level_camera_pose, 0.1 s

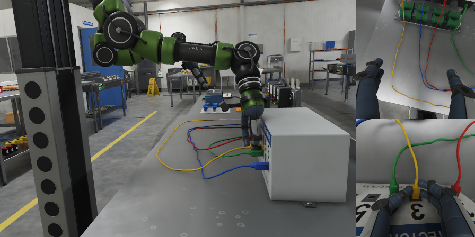R 190 236 734, 4 100 9, 0 -9 100, 8, tips 0 -13 144, 12 12 146, -12 13 147. L 114 114 1296, 50 87 -1, -4 2 -100, 126, tips 0 75 145, 12 -74 147, -12 -74 147. Base. Camera 1160, -1 20 98, 100 6 0
R548559434504600509500491600008t500500500i500500500m500500500 L528528574550587499496502400126t500500500i500500500m500500500 B500500500

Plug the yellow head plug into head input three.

R547560434503600509500491600000t500521489i500482492m500481491
